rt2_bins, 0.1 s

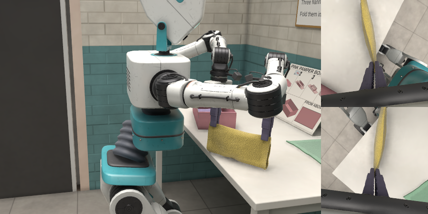R 386 -244 122, -6 -4 -100, 79 61 -7, 4. L 257 -77 122, -6 -5 -100, -79 -61 7, 5. Base. Camera -167 -1275 536, 17 95 -27, 99 -17 1

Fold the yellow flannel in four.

0 132 132 124 122 134 128 255 132 131 124 122 135 128 242 128 128 128
